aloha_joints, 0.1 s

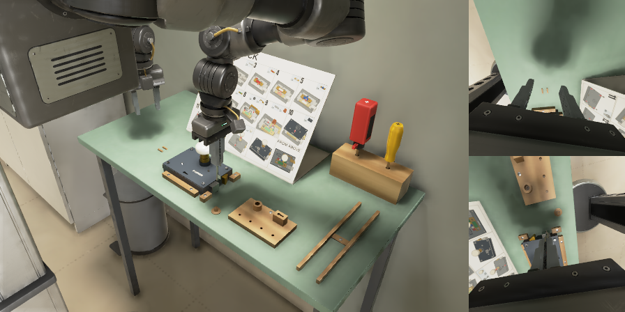R joints 75 13 -114 114 -69 -24 99, 358 -103 120, 0 2 -100, -100 -1 0, 2. L joints 77 35 -115 110 -62 -20 53, 414 245 112, 0 0 -100, 94 -33 0, 51. Torso joints 924. Base. Camera -173 -649 659, 60 56 -57, 68 -74 0
[1.351, 0.606, -2.010, 1.921, -1.085, -0.355, 0.930, 0.47, 1.315, 0.228, -1.986, 1.989, -1.212, -0.417, 1.727, 0.02, 0.924, 0.000, 0.000, 0.000]

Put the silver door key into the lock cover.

[1.352, 0.607, -2.009, 1.924, -1.086, -0.355, 0.931, 0.47, 1.329, 0.044, -2.003, 1.898, -1.218, -0.366, 1.834, 0.00, 0.923, 0.000, 0.000, 0.000]
